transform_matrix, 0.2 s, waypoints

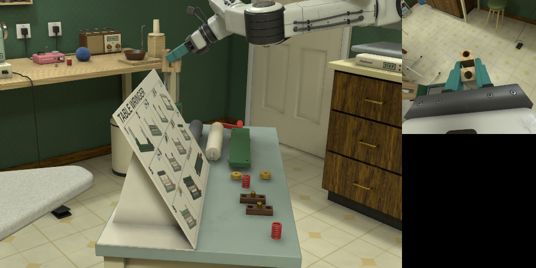R 993 93 239, 73 39 -56, 47 -88 0, 28. Base. Camera 76 1376 517, 50 -80 -32, -84 -53 2
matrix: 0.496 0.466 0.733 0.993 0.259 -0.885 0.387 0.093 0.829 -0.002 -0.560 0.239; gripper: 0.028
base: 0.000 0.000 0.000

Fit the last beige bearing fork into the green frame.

matrix: 0.496 0.466 0.733 0.993 0.259 -0.885 0.388 0.093 0.829 -0.002 -0.559 0.225; gripper: 0.012
